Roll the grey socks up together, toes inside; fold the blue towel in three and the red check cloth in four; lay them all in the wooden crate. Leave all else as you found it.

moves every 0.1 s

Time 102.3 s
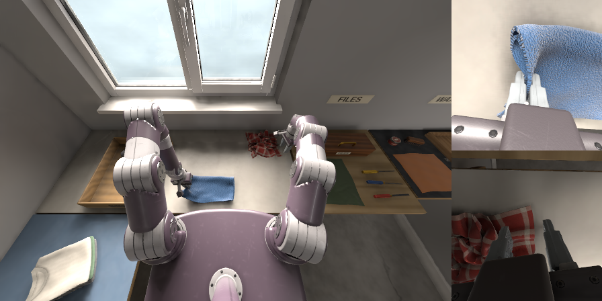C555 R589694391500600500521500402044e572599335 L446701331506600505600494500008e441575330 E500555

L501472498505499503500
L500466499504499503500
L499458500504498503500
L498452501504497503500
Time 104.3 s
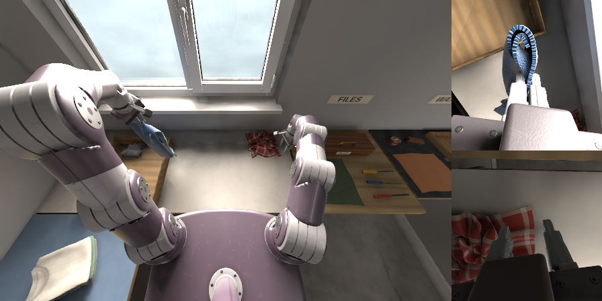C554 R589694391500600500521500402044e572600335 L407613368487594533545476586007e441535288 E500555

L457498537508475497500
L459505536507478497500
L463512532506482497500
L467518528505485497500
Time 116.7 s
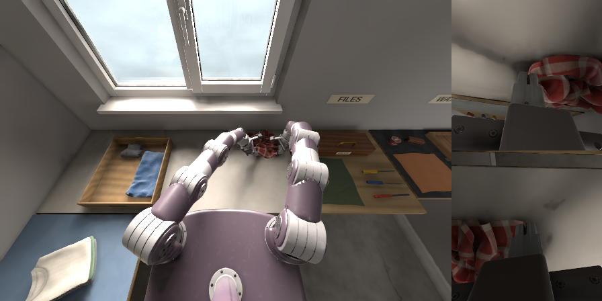C555 R587706392500600500521500402002e571609337 L546704387553585501500500600002e488621332 E500555

R494489494500501500500 L491491493502499507500
R492487491499502500500 L489488491502499510500
R490482489499502500500 L486483489502500513500
R487478487500502500500 L482480488502500515500
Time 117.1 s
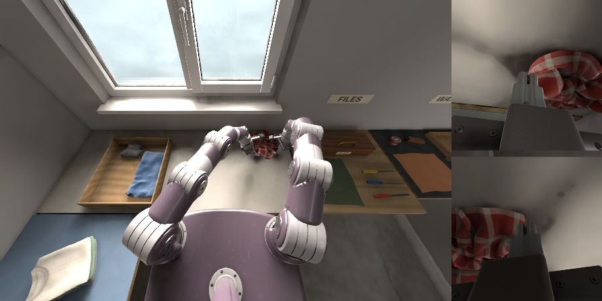C555 R584700389500600500519500402002e569601336 L542698383539592504499496600002e491608331 E500555

R484474484500503500500 L478476485502499516500
R482471481499503500500 L474472483502499516500
R479467479499503500500 L470468481501500516500
R477464477499504500500 L467466478500500515500
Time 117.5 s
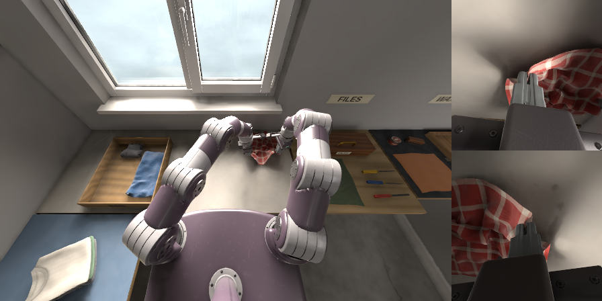C555 R576687381500600501514500401002e565584332 L530686376517598506499494600002e492588327 E500555

R475463476499504500500 L465464477499500513500
R474463475499504501500 L463464477498500511500
R474464474499504501500 L461463476497500509500
R472463473499503500500 L460463476497499506500
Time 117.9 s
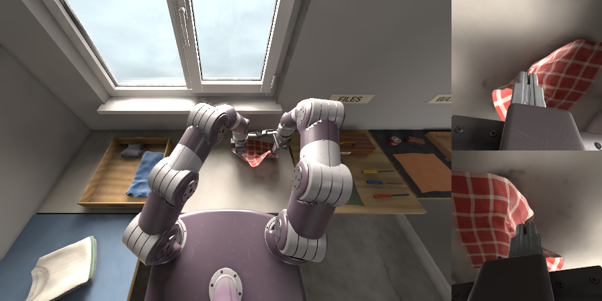C555 R565672370500600501508501400002e558566323 L515671366504600504500496600002e488569320 E500555

R471463472499503500500 L460464475497499504500
R471463471499503500500 L459464474497500503500
R472465471499503501500 L458464474497500502500
R472466472499503501500 L458465475497500502500
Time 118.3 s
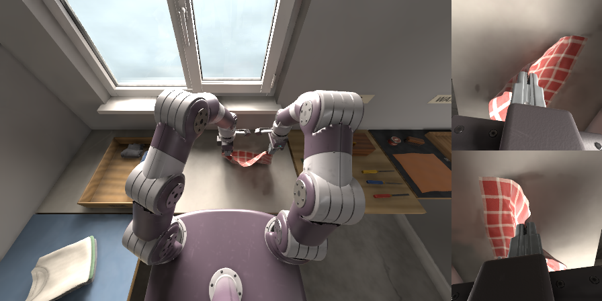C554 R554657358500600501504501400002e551552310 L498656356501600501499499600002e477553311 E500555

R471466473 L459466475
R471466472500502500500 L459466475500500501500
R472467471501502501500 L459467474501500501500
R472467471501502501500 L459468474501500501500
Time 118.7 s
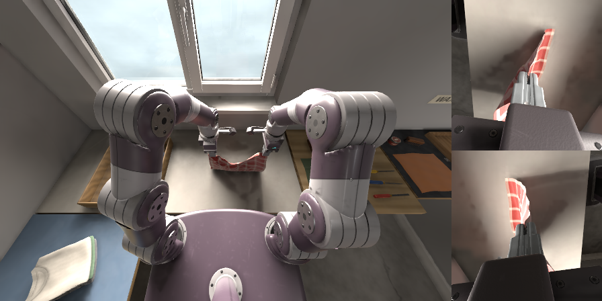C554 R542643346500600502502502400002e546542294 L481642345501600502500498600002e465540297 E500555

R473470474 L462470476501500501500
R476474477501501501500 L466473479501500501500
R480477480 L470477482501500501500
R483480482501501501500 L475480484501500501500
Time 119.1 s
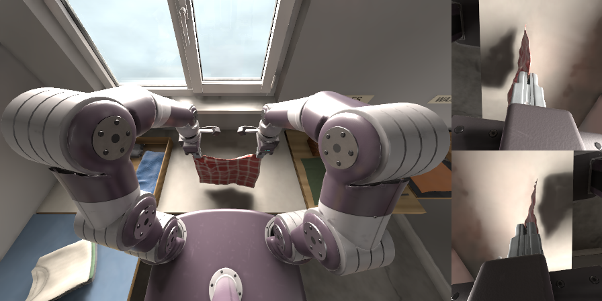C554 R533632337499600505501505400002e544536280 L468632337501600505500495600002e457533281 E500555

R485484486501501501500e500487484 L479484487501500500500e494497485
R488487489501500501500 L483487489501500500500
R491491492501500501500 L488490493
R495494494 L492494495501500501500
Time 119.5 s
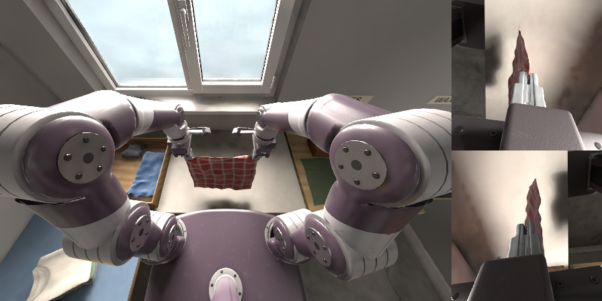C554 R528628333498600507500507400002e544534273 L461628333501600506500494600002e454532273 E500555

R498496497 L496496497
hold
hold
L500500500
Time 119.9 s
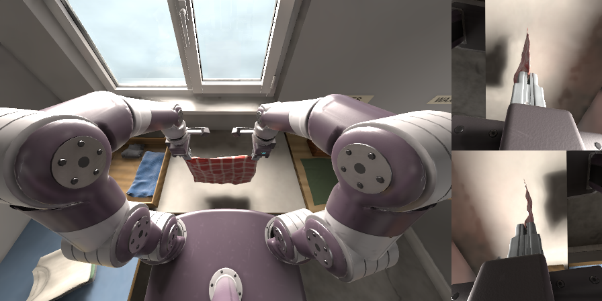C554 R528628332498600506500506400002e544533272 L461627332500600507500493600002e453531271 E500555

hold
hold
hold
R501500500 L501500500
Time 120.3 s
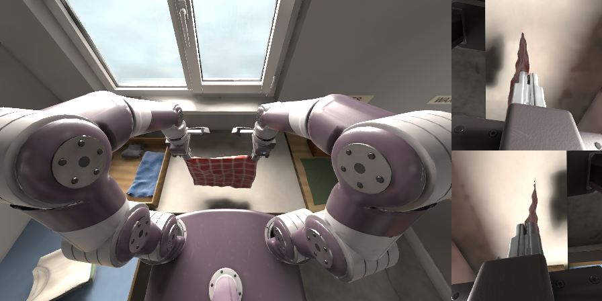C554 R528628332498600506500506400002e544533272 L461627332500600507500493600002e454531271 E500555

hold
hold
hold
hold
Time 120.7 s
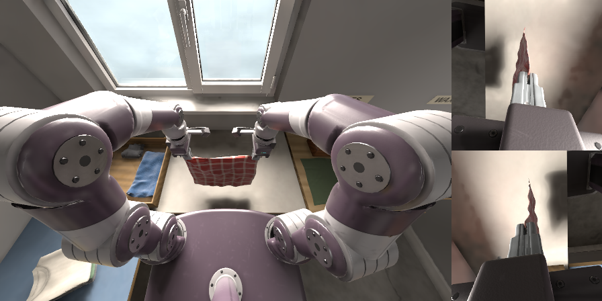C554 R528628333498600506500506400002e544533273 L461627332500600507500493600002e454532272 E500555

hold
hold
hold
hold
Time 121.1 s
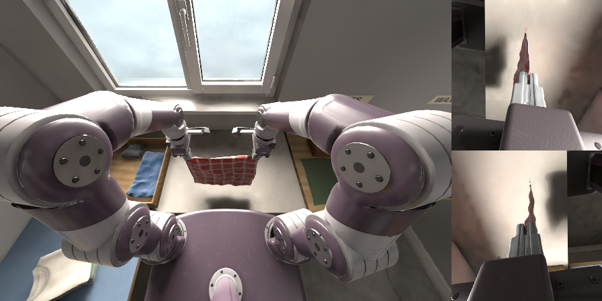C554 R528628333498600506500506400002e544533273 L461627332500600507500493600002e454532272 E500555

hold
hold
hold
hold
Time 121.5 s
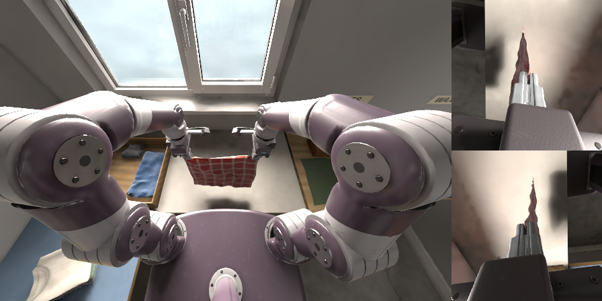C554 R528628333498600506500506400002e544533273 L461627332500600507500493600002e454532272 E500555

hold
hold
hold
hold
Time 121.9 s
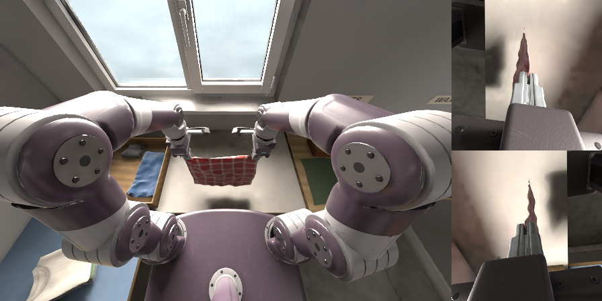C554 R528628333498600506500506400002e544533273 L461627332500600507500493600002e454532272 E500555

hold
hold
hold
hold
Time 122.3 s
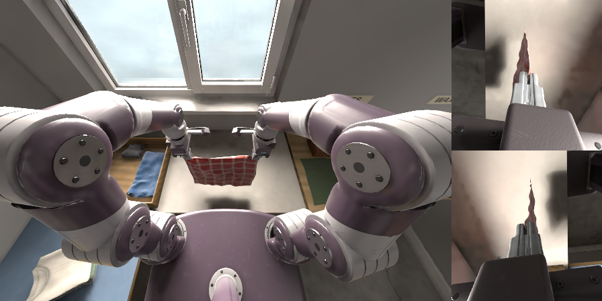C554 R528628333498600506500506400002e544533273 L461627332500600507500493600002e454532272 E500555

hold
hold
hold
hold
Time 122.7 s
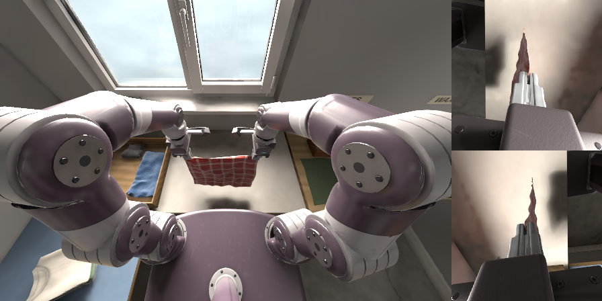C554 R528628333498600506500506400002e544533273 L461627332500600507500493600002e454532272 E500555

hold
hold
hold
hold
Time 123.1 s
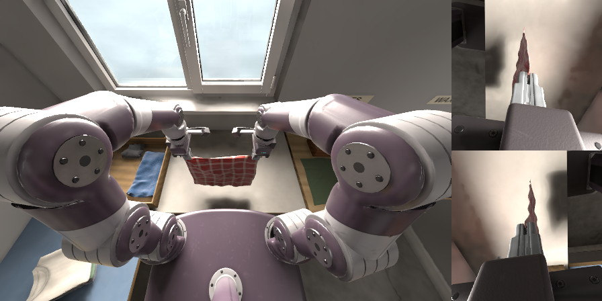C554 R528628333498600506500506400002e544533273 L461627332500600507500493600002e454532272 E500555

hold
hold
R500504501 L500504501
R500510504499500500500 L499510504499500500500
R501517509498500499500 L499517509498500500500
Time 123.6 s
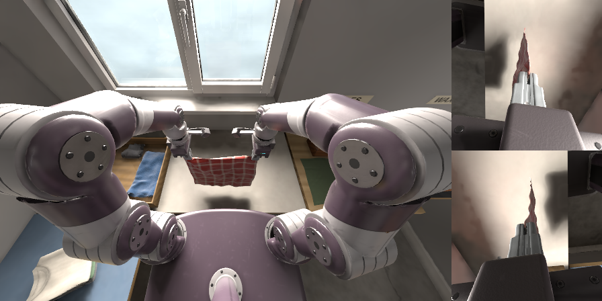C554 R528630334498600506500506400002e544534275 L461629333500600506500494600002e454532275 E500555

R502523515497500499500 L499524515497500500500
R502530522497500499500 L499530522497500501500
R502533529498500499500 L499533529498500501500
R501533536499500500500 L499533536499500500500
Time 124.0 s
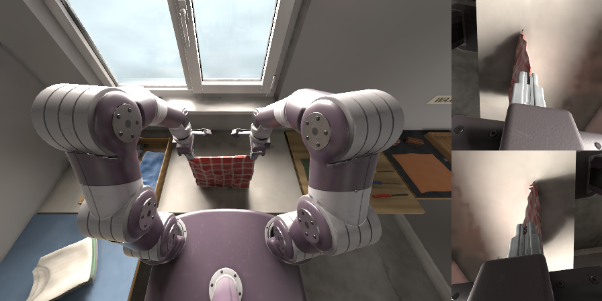C554 R529642343500600501501501400002e541539291 L460642342500600501500499600002e456537292 E500555

R501530541500501500500 L500531540499500500500
R501528544 L500528544
R501526545 L500526546
R501526545502500500500 L500526546503500500500
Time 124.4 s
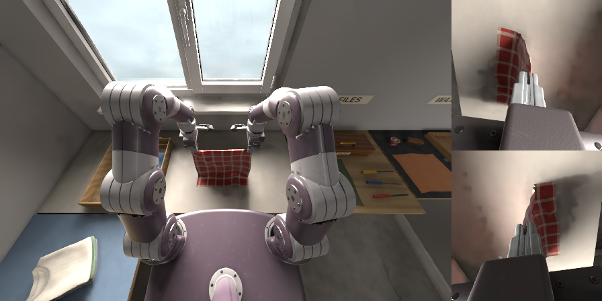C555 R529655361500600499500499400002e538551311 L460655361500600499500501600002e457549312 E500555

R501528545503500500500 L501528544
R501531544503500500500 L501531543503500500500
R501533543504500500500 L501534542504500500500
R501534540504500501500 L500534540504500500500
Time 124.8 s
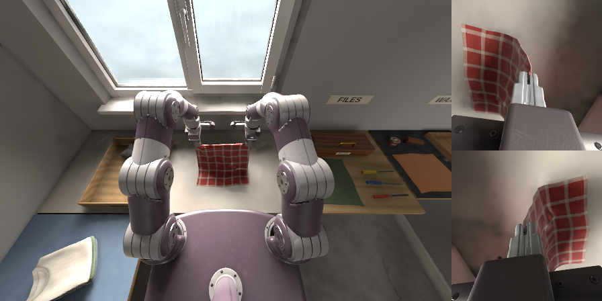C555 R529669380500600502500502400002e538567326 L460668379500600502500498600002e457565326 E500555

R501533537504500501500 L500532537504500500500
R501527531504500500500 L500527531504500500500
R501521524 L500521525
R500515517 L500515517503500500500
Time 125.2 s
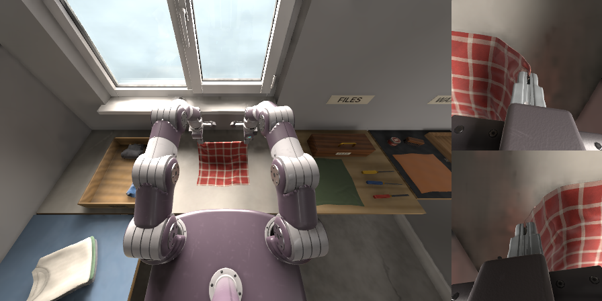C555 R529682393499600505500505400002e537583334 L460681393500600505500495600002e457581335 E500555

R500509511502500500500 L500509511
R500503504 L500503505
hold
hold
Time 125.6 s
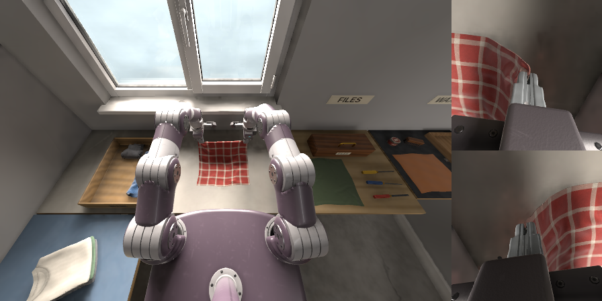C555 R529684396499600507500507400002e537587336 L460684396500600507500493600002e457584337 E500555

hold
R501499500
L500498500
hold
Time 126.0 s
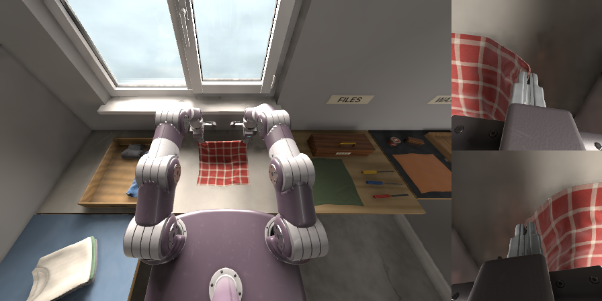C555 R529685397499600507500507400002e538587336 L460684396500600507500493600002e457584337 E500555

hold
hold
hold
R500498492499500500500 L500498492499500500500
R500497484498500500500 L500497484498500500500
